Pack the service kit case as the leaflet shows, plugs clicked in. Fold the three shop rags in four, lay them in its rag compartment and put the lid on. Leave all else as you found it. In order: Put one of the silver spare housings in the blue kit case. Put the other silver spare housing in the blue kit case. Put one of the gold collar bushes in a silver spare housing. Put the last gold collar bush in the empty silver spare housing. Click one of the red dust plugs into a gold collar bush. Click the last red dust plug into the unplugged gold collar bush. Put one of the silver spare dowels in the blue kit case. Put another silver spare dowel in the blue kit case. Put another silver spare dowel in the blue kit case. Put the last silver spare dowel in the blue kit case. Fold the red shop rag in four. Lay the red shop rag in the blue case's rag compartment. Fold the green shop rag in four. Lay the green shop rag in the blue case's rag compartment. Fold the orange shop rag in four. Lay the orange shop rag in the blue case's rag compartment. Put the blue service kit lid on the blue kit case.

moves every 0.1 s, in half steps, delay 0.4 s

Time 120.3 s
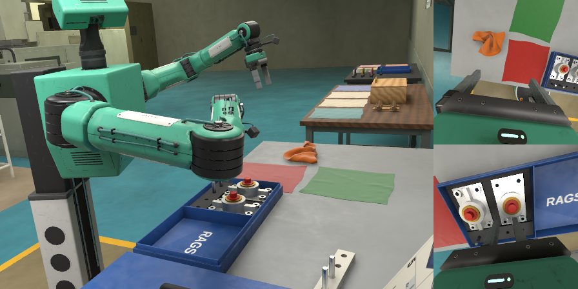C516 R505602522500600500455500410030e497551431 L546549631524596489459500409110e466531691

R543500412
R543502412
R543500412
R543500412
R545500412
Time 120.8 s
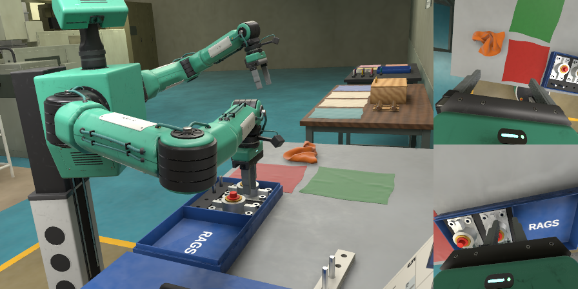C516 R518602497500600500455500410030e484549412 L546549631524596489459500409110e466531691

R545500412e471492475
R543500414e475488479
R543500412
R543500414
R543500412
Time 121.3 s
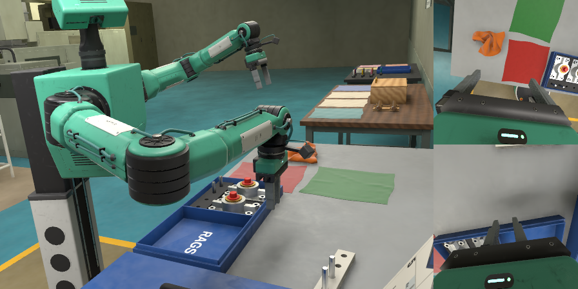C516 R531603473500600500455500411030e473548401 L546549630524596489459500409110e466531691

R543500412
R543500412502500500500
R541502417
R534510431500500498500e506500504
R524518451e508502506
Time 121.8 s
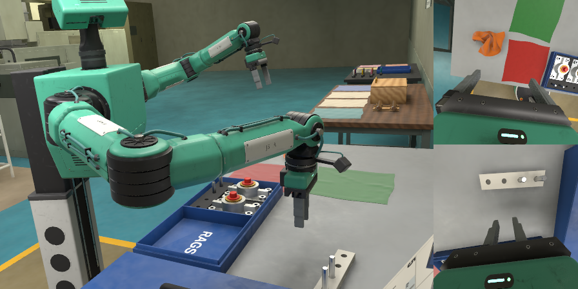C516 R544603450500600500455500410030e467547397 L546549630524596489459500409110e466531691

R513528474e506510506
R502534492e508510506
R498522500e504508504
hold
hold
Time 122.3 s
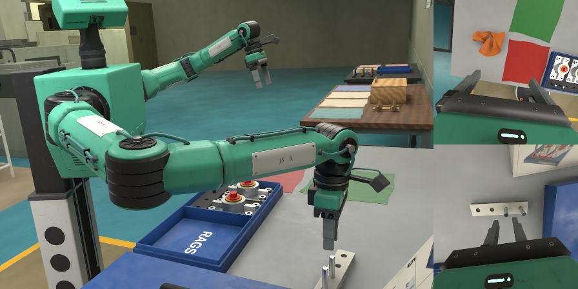C516 R554607431500600501456501410030e466547396 L546548630524596489459500409110e466531691

hold
hold
hold
hold
hold
hold
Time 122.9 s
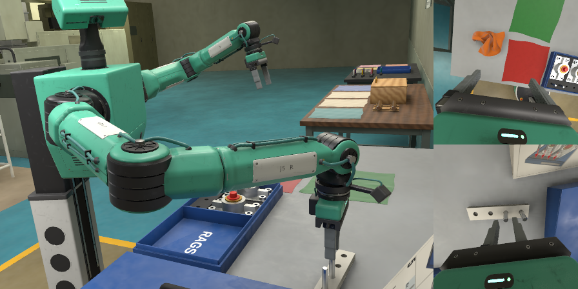C516 R554611431500600500456500410030e466549397 L546549630524597489459500409110e466531691

R498508500
R500518500
R500522500
R498522500
R498522500
R498520500
R498512500
R498502500
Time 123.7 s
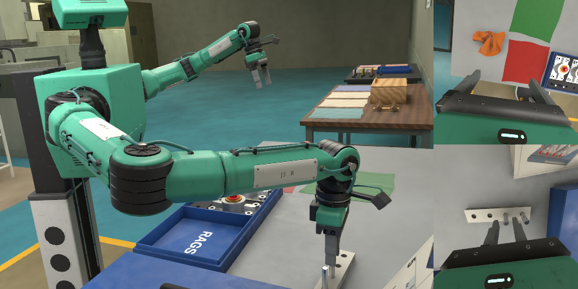C516 R554614431500600500456500410030e467550397 L546549630524597489459500409110e466531691

hold
R498496500500500500470
hold
R498498500
hold
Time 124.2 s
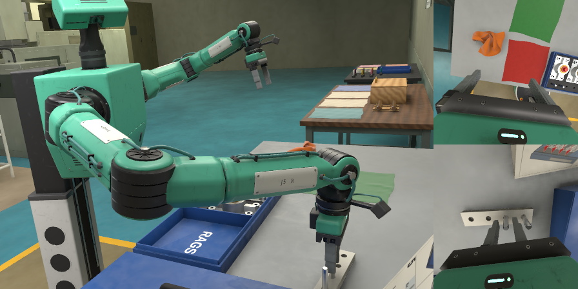C516 R554619431500600500456500410030e467552397 L546549630524597489459500409110e466531691

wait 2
R498490500
R498482500
R498478500
R498478500
R498480500
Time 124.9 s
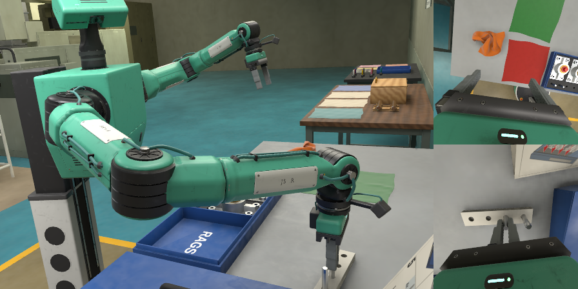C516 R554618431500600500456500410011e467552397 L546549630524597489459500409110e466531691

R498476500
R498454500
R496430500
R494428506e504468500
R488436514
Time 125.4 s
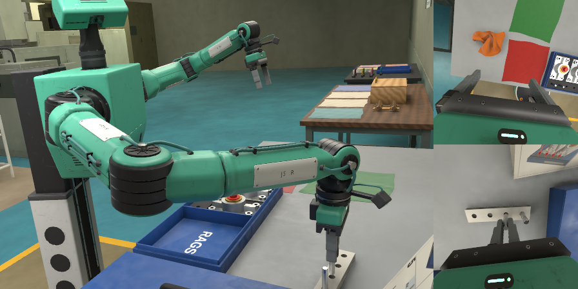C516 R554613431500600500456500410011e467550397 L546549630524597489459500409110e466531691

R475454535
R460472557
R450488572
R447494580
R445498584
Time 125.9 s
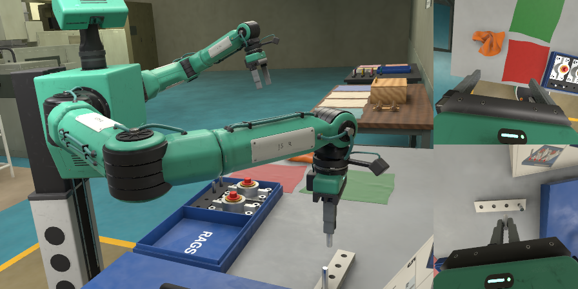C516 R552597433500600500455500410011e466544396 L546549630524597489459500409110e466532691

R445498584
R443498584e514496510
R443498582
R445498582500500500500
R445500582
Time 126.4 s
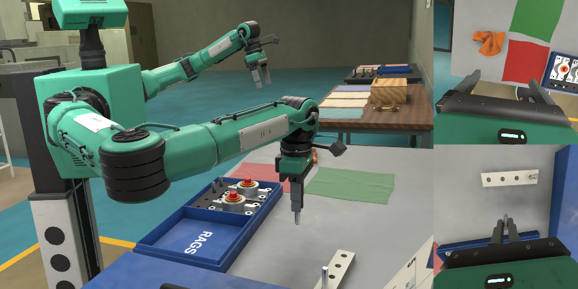C516 R539595454501600500455500410011e465544395 L546549630524597489459500409110e466532691

R445498584
R443498582
R443498582
R445498582
R445498584e548498546
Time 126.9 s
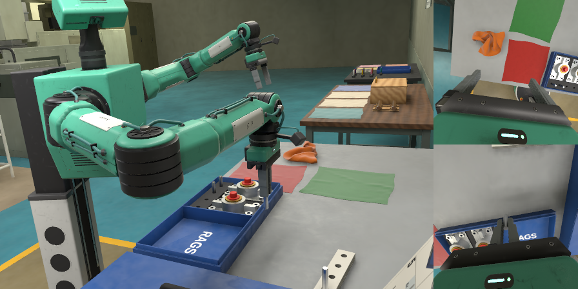C516 R523595477501600500455500411011e470544399 L546549630524597489459500409110e466532691

R445498582
R443498582500500500500
R443498582
R445498582
R443498582
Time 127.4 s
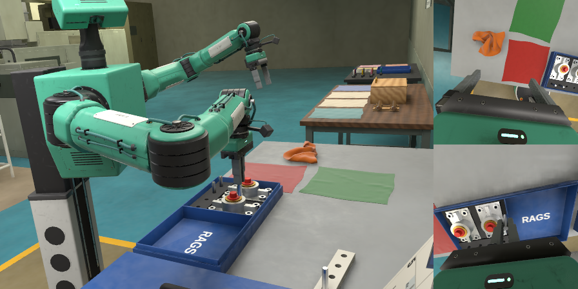C516 R508595500501600500455500411011e481545409 L546548630524597489459500409110e466531691

R443498582
R447500578
R454508564
R466520547
R481532523500500500500
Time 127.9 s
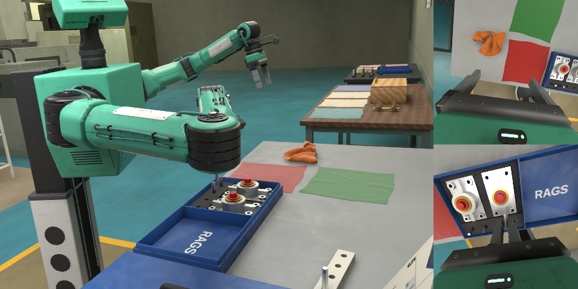C516 R493595523500600500455500411011e496546428 L546549631524597489459500409110e466531691

R492540504e500520510
R498544498e498518498
R498546498e496526498
R498536500
R498524500
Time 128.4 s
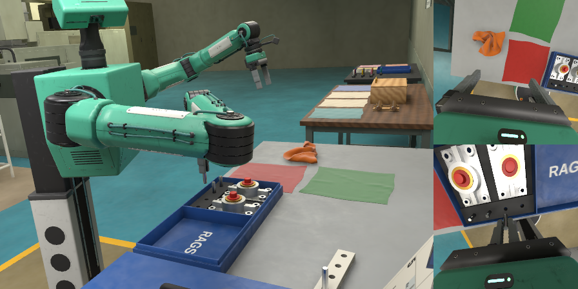C516 R484600536500600500455500411011e503550445 L546549631524596489459500409110e466531691

R496520498
R498516496
R498508496
R498502498
hold
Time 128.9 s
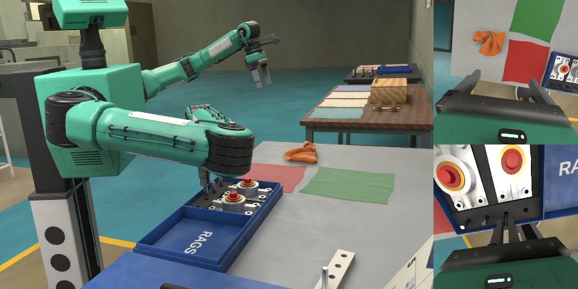C516 R484611536500600500455500410011e502555445 L546549631524596489459500409110e466531691

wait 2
R498500498
R498502498
R498504498
R498504498
R498506498
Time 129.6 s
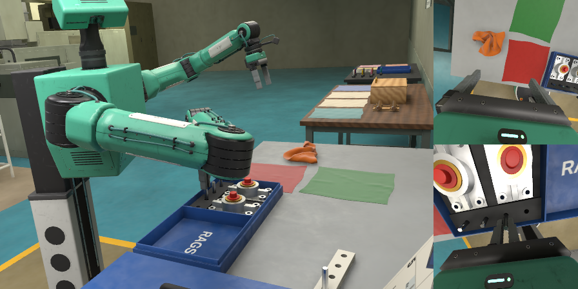C516 R484612536500600500455500410011e502557445 L546549631524596489459500409110e466531691

R498508498
R498508498
R498504498
hold
hold
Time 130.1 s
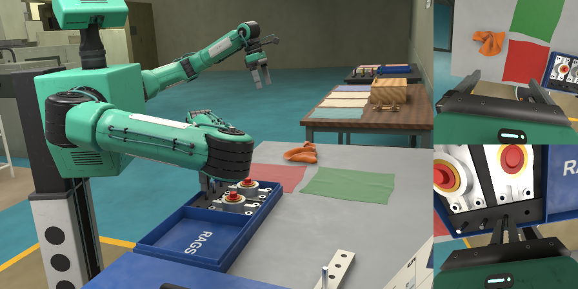C516 R484614536500600500455500410011e502558445 L546549631524596489459500409110e466531691

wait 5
R498504496
R498508496
R498508498
R498508498
R498510498
R498510498
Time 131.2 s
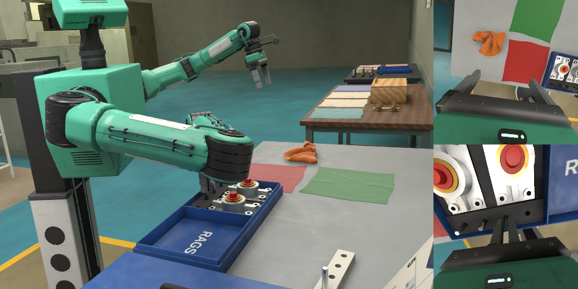C516 R484615536500600500455500410011e502559445 L546549631524596489459500409110e466531691

hold
hold
R498502498500500500514
R498500498500500500519
R498498498
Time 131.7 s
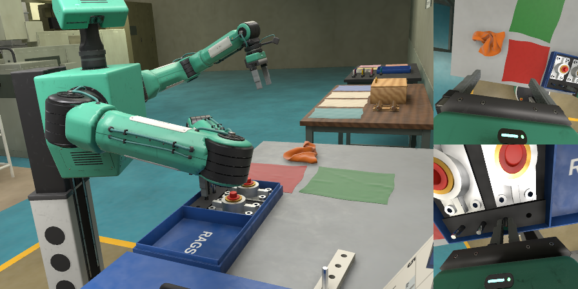C516 R484618536500600500455500410011e501560445 L546549631524596489459500409110e466531691

R498494498
hold
hold
hold
R498470498
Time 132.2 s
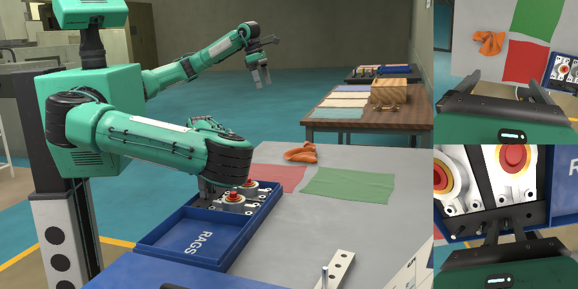C516 R484618536500600500455500410030e501560445 L546549631524597489459500409110e466531691

R498442498
R498434498
R500440494e506458494
R511454474e495464472
R524470451
R536486429
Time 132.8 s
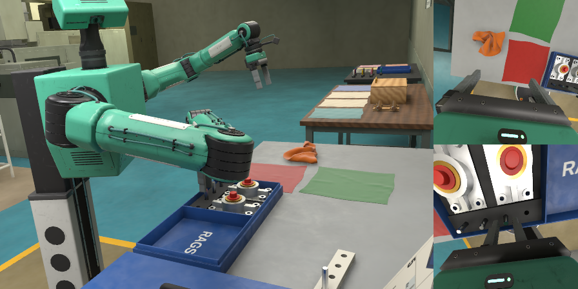C516 R484612536500600500455500410030e502557445 L546549631524597489459500409110e466531691

R541496417
R543502412
R543502414
R545500414
R545500414e446486432
